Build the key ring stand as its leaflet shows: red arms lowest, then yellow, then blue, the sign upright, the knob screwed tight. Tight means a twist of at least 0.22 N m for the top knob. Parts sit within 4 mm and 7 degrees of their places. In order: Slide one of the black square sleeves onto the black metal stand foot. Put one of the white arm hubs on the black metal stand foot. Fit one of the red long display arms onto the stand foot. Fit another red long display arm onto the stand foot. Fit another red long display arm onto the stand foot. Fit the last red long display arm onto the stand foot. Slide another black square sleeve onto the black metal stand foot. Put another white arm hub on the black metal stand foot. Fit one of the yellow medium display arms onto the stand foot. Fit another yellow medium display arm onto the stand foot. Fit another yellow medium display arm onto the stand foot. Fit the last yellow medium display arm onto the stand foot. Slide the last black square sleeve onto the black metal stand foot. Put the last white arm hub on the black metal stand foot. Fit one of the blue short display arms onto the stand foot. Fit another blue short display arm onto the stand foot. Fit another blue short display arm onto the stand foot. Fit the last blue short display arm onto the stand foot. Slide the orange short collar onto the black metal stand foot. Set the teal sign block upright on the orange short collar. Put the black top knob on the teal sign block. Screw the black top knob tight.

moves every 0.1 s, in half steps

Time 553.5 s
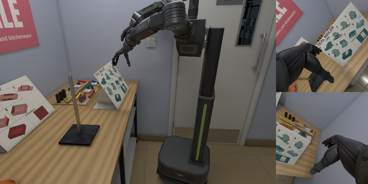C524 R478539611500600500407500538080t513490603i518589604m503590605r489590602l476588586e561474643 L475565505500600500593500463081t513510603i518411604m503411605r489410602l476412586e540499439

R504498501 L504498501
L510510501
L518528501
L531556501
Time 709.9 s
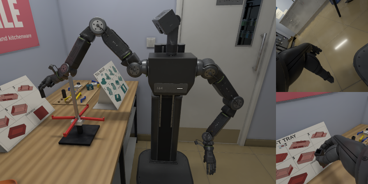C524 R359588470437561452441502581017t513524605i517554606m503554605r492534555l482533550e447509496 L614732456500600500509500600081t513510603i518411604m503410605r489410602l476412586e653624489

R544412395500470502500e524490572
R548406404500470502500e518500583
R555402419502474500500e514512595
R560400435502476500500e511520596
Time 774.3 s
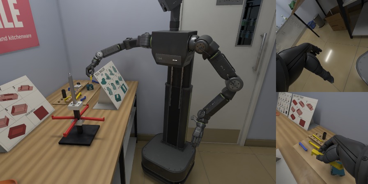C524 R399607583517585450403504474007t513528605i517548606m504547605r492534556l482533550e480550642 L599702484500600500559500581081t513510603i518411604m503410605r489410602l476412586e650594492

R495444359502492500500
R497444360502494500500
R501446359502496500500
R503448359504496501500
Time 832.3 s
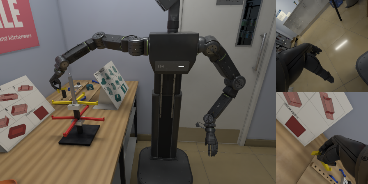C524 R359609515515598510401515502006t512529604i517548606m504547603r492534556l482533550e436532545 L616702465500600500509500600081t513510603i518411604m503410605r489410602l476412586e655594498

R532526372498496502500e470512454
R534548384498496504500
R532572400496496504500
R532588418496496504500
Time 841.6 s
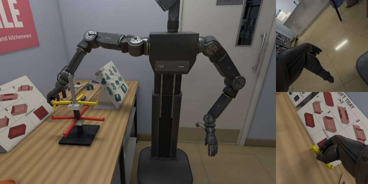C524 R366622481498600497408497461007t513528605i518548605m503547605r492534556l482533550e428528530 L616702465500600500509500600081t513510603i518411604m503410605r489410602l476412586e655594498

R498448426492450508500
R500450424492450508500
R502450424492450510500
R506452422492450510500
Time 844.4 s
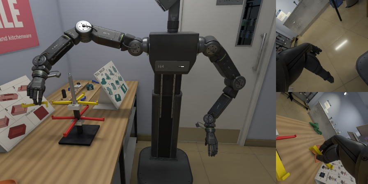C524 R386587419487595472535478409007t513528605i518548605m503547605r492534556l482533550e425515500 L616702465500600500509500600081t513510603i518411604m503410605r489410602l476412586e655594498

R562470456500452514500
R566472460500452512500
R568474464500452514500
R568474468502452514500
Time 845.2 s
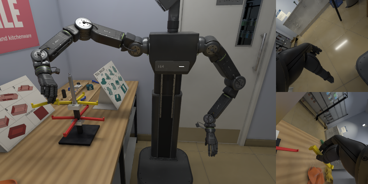C524 R407580408489594468579489440007t513528605i518548605m503547605r492534556l482533550e426512492 L616702465500600500509500600081t513510603i518411604m503410605r489410602l476412586e655594498

R568490500504452512500
R564494508506452512500
R558502520508452512500
R550508530510452512500
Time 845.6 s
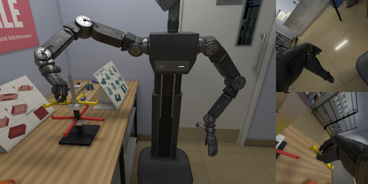C524 R417579409491595469593497462007t513528605i518548605m503547605r492534556l482533550e428509490 L616702465500600500509500600081t513510603i518411604m503410605r489410602l476412586e655594498

R540516540510454510500
R526522550512456510500
R512528554512460510500
R500528554512466508500
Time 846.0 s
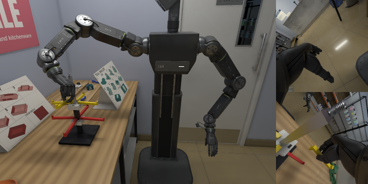C524 R421583416492596472599504485007t513528605i518548605m503547605r492534556l482533550e428508489 L616702465500600500509500600081t513510603i518411604m503410605r489410602l476412586e655594498

R492528550510474506500
R488524542508480504500
R490516528
hold
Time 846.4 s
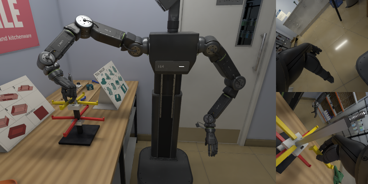C524 R419587422493597475600506496007t513528605i518548605m503547605r492534556l482533550e428509489 L616702465500600500509500600081t513510603i518411604m503410605r489410602l476412586e655594498

R498502508
hold
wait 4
R502498504
hold
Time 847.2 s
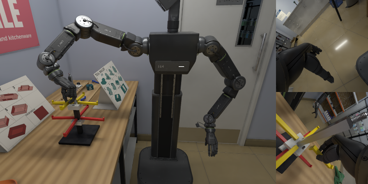C524 R419587423493597476600506496007t513528605i518548605m503547605r492534556l482533550e428509490 L616702465500600500509500600081t513510603i518411604m503410605r489410602l476412586e655594498

hold
hold
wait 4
R500504508498500504500
R500512514498500506500
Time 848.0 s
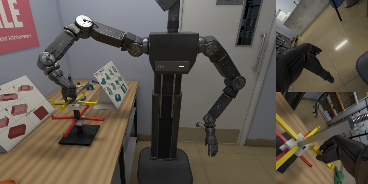C524 R419588424492597476600507496007t513528605i518548605m503547605r492534556l482533550e428509490 L616702465500600500509500600081t513510603i518411604m503410605r489410602l476412586e655594498

R498518518496500508500
R498522518
R500524514498498504500
R500522508
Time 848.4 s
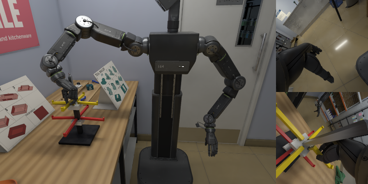C524 R418592426489596474599510497007t513528605i518548605m503547605r492534556l482533550e427509492 L616702465500600500509500600081t513510603i518411604m503410605r489410602l476412586e655594498

R500516504500500502500
R502508502
hold
hold
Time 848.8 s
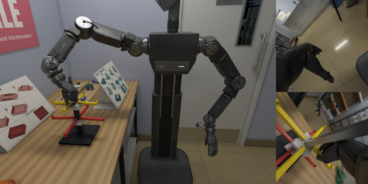C524 R418593426489596474599511497007t513528605i518548605m503547605r492534556l482533550e427510492 L616702465500600500509500600081t513510603i518411604m503410605r489410602l476412586e655594498

hold
R502508502
R502516502
R502516502
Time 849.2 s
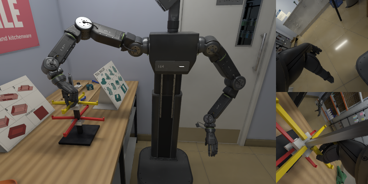C524 R418595426489596474599511496007t513528605i518548605m503547605r492534556l482533550e427511492 L616702465500600500509500600081t513510603i518411604m503410605r489410602l476412586e655594498

R500510502
hold
hold
hold
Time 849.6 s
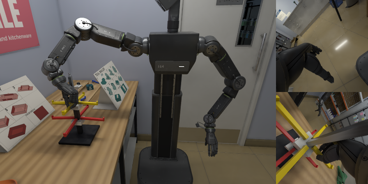C524 R418596426489596474599511496007t513528605i518548605m503547605r492534556l482533550e426512492 L616702465500600500509500600081t513510603i518411604m503410605r489410602l476412586e655594498

Rt499502500i499500501m500500501
Rt500501500i499500500m500500501
Rt500499500i500500499m500500499
Ri501500499m500500499
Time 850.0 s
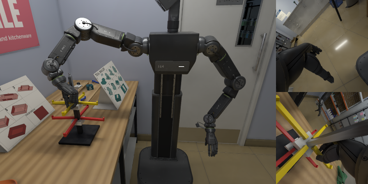C524 R418596426489596474599511496010t513526605i518549605m503548605r492534556l482533550e426512492 L616702465500600500509500600081t513510603i518411604m503410605r489410602l476412586e655594498

Rt500499500i501502500m500502499
R504496502t500498500i500503500m500503500
R504484506t500495499i500506500m500506500
R506470510m501506500
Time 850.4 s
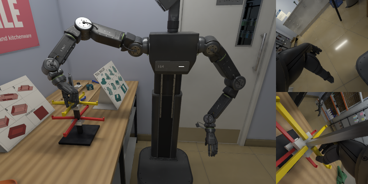C524 R418595426489596474599511496017t513523605i518554605m503553605r492534556l482533550e427511492 L616702465500600500509500600081t513510603i518411604m503410605r489410602l476412586e655594498

R506462512i501504500m502505500
R506462512t500499500
R504472510
hold
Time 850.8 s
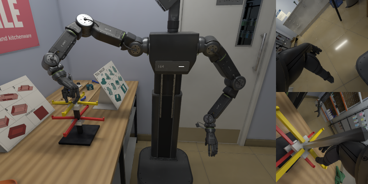C524 R419590428488596474599511496023t513521604i519556605m505556605r492534556l482533550e428507494 L616702465500600500509500600081t513510603i518411604m503410605r489410602l476412586e655594498

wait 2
Rm500501500
hold
R502494504t500497500i501504500m500504500
R500486502500500506500t500494500i501507500m500506500
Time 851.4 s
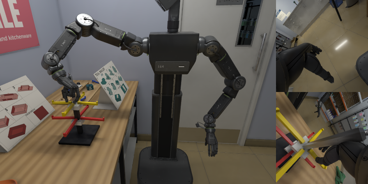C524 R419589428489596475599511497026t513520604i520558605m505559605r492534556l482533550e428507494 L616702465500600500509500600081t513510603i518411604m503410605r489410602l476412586e655594498

R498474500502500514500
R500464486506496522500
R506456470508488528500
R512454452512480532500
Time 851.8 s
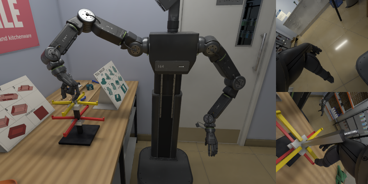C524 R418584425478595478597523500035t513515604i520563605m505563605r492534556l482533550e431501491 L616702465500600500509500600081t513510603i518411604m503410605r489410602l476412586e655594498

R514452442514472534500
R512452442514466532500
R508450446516462530500
R500448456516458528500
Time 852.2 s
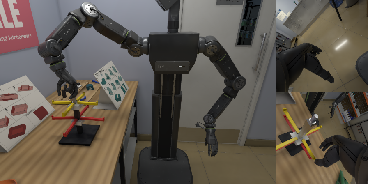C524 R419576416465592481590538521035t513515604i520563605m505563605r492534556l482533550e438495479 L616702465500600500509500600081t513510603i518411604m503410605r489410602l476412586e655594498

R490444468516458526500
R476440482514456526500
R464436496514456524500
R450434512516454522500
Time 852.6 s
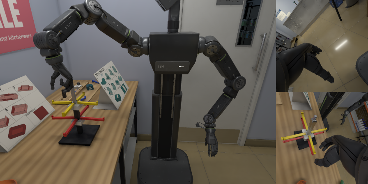C524 R414567413458588479576547545035t513515604i520563605m505563605r492534556l482533550e443491472 L616702465500600500509500600081t513510603i518411604m503410605r489410602l476412586e655594498

R436430528516454520500
R422428548514454518500
R410428566512454516500e506474532
R404432584510456514500e510468540
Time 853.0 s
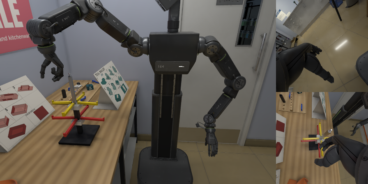C524 R402556420456586474557549566035t513515604i520563605m505563605r492534556l482533550e444489475 L616702465500600500509500600081t513510603i518411604m503410605r489410602l476412586e655594498

R400436594510458512500e508470546
R402442604508458510500e498476560
R404450612508458508500e490484572
R410464618506458506500e484492584
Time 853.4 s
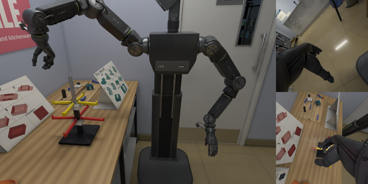C524 R387546436459585467537548579035t513515604i520563605m505563605r492534556l482533550e445484484 L616702465500600500509500600081t513510603i518411604m503410605r489410602l476412586e655594498

R418478620504458506500e482498590
R436496612502460504500
R456510598502460502500
R480524580502464502500
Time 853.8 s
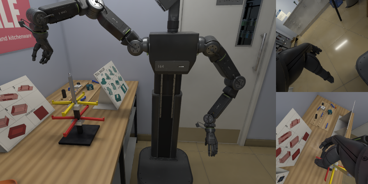C524 R377545453466585460518548586035t513515604i520563605m505563605r492534556l482533550e442484498 L615702465500600500509500600081t513510603i518411604m503410605r489410602l476412586e655594498

R498534562500466500500
R512538544500472500500
R516534528500478500500
R514524514500486500500
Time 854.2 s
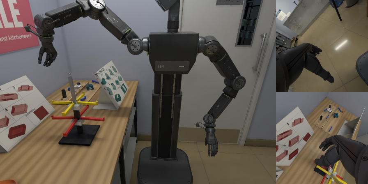C524 R378551460472585455504548587035t513515604i520563605m505563605r492534556l482533550e443485508 L616702465500600500509500600081t513510603i518411604m503410605r489410602l476412586e655594498

hold
R506504502
hold
hold
hold
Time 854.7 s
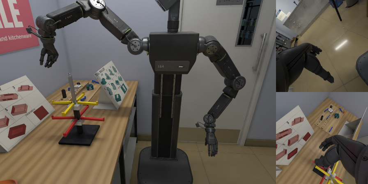C524 R379552460473585454502548587035t513515604i520563605m505563605r492534556l482533550e443485509 L616702465500600500509500600081t513510603i518411604m503410605r489410602l476412586e655594498

B497500500
B489500500
B477500500
B466500500
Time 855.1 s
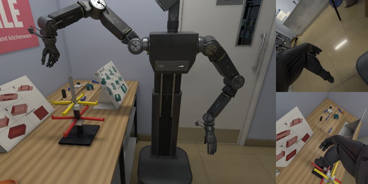C524 R379553465473585455503548588035t513515604i520563605m505563605r492534556l482533550e443485515 L616702471500600501509499600081t513510603i518411604m503410605r489410602l476412586e655594503

B456500500
B448500499
B442500499
B438499500
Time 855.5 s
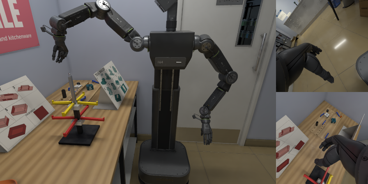C524 R382552491473585454503548587035t513515604i520563605m505563605r492534556l482533550e445484537 L618702495500600500509500600081t513510603i518411604m503410605r489410602l476412586e657594525

B437499500
B439500500
B443500499
B449500499
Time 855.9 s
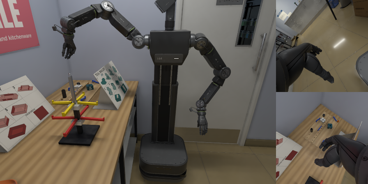C524 R384552518473584454503549587035t513515604i520563605m505563605r492534556l482533550e447485563 L620702522500600500509500600081t513510603i518411604m503410605r489410602l476412586e659594552

B457500500
B466500500
B478499500
B490500500
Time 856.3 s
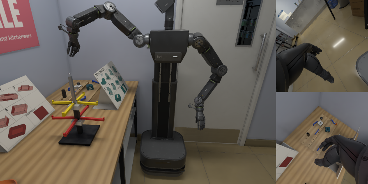C524 R385552531473584454503549587035t513515604i520563605m505563605r492534556l482533550e449485578 L621702535500600500509500600081t513510603i518411604m503410605r489410602l476412586e661594567

hold
hold
hold
hold
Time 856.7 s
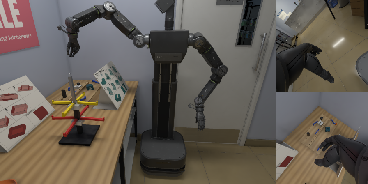C524 R385552529473585454503548588035t513515604i520563605m505563605r492534556l482533550e449485579 L622702534500600500509500600081t513510603i518411604m503410605r489410602l476412586e661594567

hold
R502500504 L500502502
R502512500e500512500 L500512500e500512500
R502528498e500530500 L500528498e500528500
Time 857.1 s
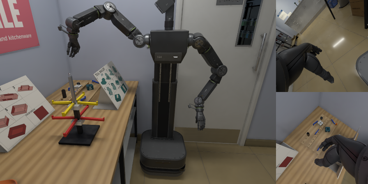C524 R385553530473585454503548587035t513515604i520563605m505563605r492534556l482533550e449485579 L622703534500600500509500600081t513510603i518411604m503410605r489410602l476412586e661594567

R502546500e500546500 L502548500e498546500
R502560502e498556500 L502562500e494560500
R502564502e498558500 L502566500e494562500
R502562502e498558500 L500564500e494562500
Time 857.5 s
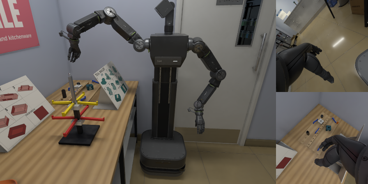C524 R385563530473585454503548587035t513515604i520563605m505563605r492534556l482533550e449493579 L622713534500600500509500600081t513510603i518411604m503410605r489410602l476412586e660603567

R502556500e500556500 L500558500e498558500
R502556500e500556500 L500556500e500556500
R502554500e500556500 L500554502e502554500
R502550500e500556500 L502552502e504554500
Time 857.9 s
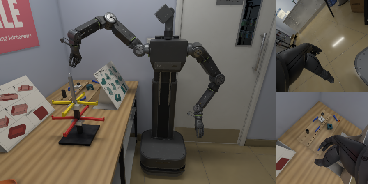C524 R385572530473585454503548587035t513515604i520563605m505563605r492534556l482533550e448502579 L622722534500600500509500600081t513510603i518411604m503410605r489410602l476412586e660612567

R502540500e504552500 L500542500e510548500
R502526502e504536500 L502528500
R502512502 L502514500
hold
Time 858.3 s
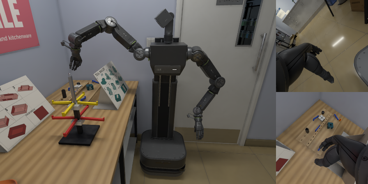C524 R385576530473585454503548588035t513515604i520563605m505563605r492534556l482533550e449508579 L622726534500600500509500600081t513510603i518411604m503410605r489410602l476412586e661618567

hold
hold
R492504510500494504500
R480510520502488508500
R466520534502478512500
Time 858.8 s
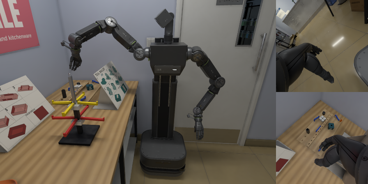C524 R384577531473584454500548588035t513515604i520563605m505563605r492534556l482533550e449509580 L622726534500600500509500600081t513510603i518411604m503410605r489410602l476412586e661618567

R456530542502472516500
R450540548504464520500
R446548552504460522500
R448552552504458524500
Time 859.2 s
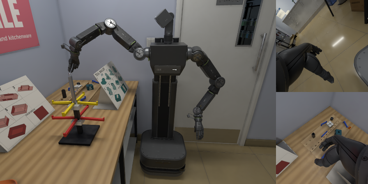C524 R376583538473583450480546587035t513515604i520563605m505563605r492534556l482533550e447512585 L622726534500600500509500600081t513510603i518411604m503410605r489410602l476412586e661618567

R452556552504456524500
R458556552504456524500
R462556552504456524500
R466556552504456524500
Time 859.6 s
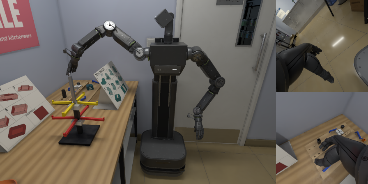C524 R369592546476581446454540580035t513515604i520563605m505563605r492534556l482533550e446516591 L622726534500600500509500600081t513510603i518411604m503410605r489410602l476412586e661618567

R470556550504456524500
R474554550504456522500
R478554548506456522500
R480552548506456522500
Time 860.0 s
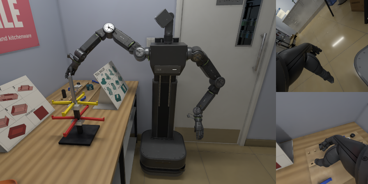C524 R364601554480579442432531566035t513515604i520563605m505563605r492534556l482533550e445520596 L622726534500600500509500600081t513510603i518411604m503410605r489410602l476412586e661618567

R482550546504456524500
R484550544504456522500
R486548542504456522500
R486544538504456522500
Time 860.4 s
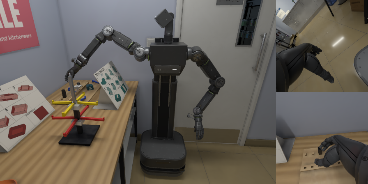C524 R361609561484578440414520548035t513515604i520563605m505563605r492534556l482533550e443525599 L622726534500600500509500600081t513510603i518411604m503410605r489410602l476412586e661618567

R484544534504456522500
R480540530504456520500
R474536522504458520500
R470528514504464518500
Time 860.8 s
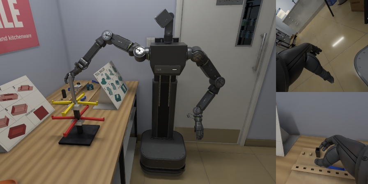C524 R358616566491578438404508525035t513515604i520563605m505563605r492534556l482533550e440533602 L622726534500600500509500600081t513510603i518411604m503410605r489410602l476412586e661618567

R468522508502470514500
R470516502502476512500
R474510500502482508500
R482506498
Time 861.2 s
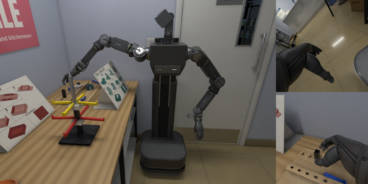C524 R353619568495579438401502511035t513515604i520563605m505563605r492534556l482533550e436539599 L622726534500600500509500600081t513510603i518411604m503410605r489410602l476412586e661618567

hold
R498498500500498502500
hold
hold
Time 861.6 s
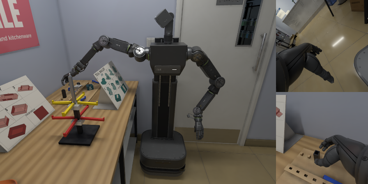C524 R352619567495579438400501508035t513515604i520563605m505563605r492534556l482533550e436540598 L622726534500600500509500600081t513510603i518411604m503410605r489410602l476412586e661618567

hold
L500500500
hold
R502498498
R502498496
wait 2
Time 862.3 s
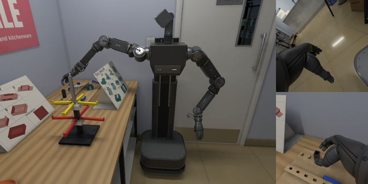C524 R352619567495579438400500508035t513515604i520563605m505563605r492534556l482533550e435541597 L622726534500600500509500600081t513510603i518411604m503410605r489410602l476412586e661618567

hold
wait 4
R492508490
R480516480
R474526474
